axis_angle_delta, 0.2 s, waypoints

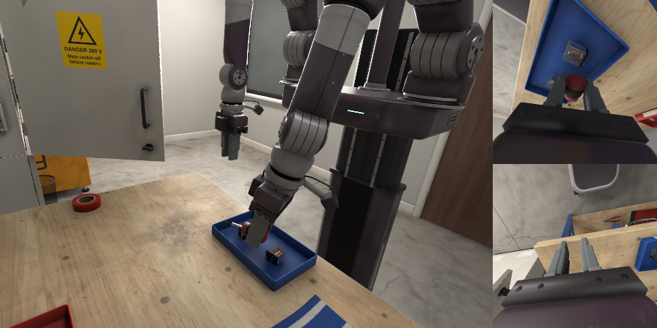R 316 -209 101, 1 0 -100, 0 100 0, 26. L 457 88 51, 10 -24 -97, 92 38 0, 35. Camera 771 402 370, -61 -71 -36, -77 63 7

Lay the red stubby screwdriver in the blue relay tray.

right position: 0.0 0.0 0.0
left position: 0.0 0.0 0.0; rotation: -0.88 -0.19 -0.44 0.1; gripper: 2.5
